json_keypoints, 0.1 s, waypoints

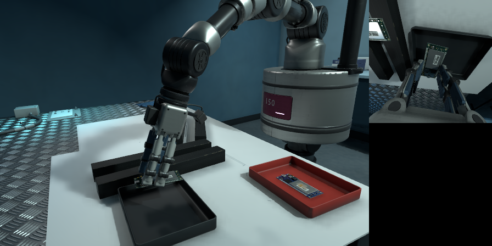R 728 211 87, 34 -5 -94, 13 99 0, 44. Camera 854 680 340, -39 -87 -29, -91 42 -4
{"arm": {"points": [687.5, 216.2, 200.0, 723.8, 178.8, 87.3, 732.0, 242.5, 87.0]}}

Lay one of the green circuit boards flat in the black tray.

{"arm": {"points": [692.2, 214.5, 156.8, 732.9, 185.1, 44.1, 733.6, 242.5, 44.0]}}
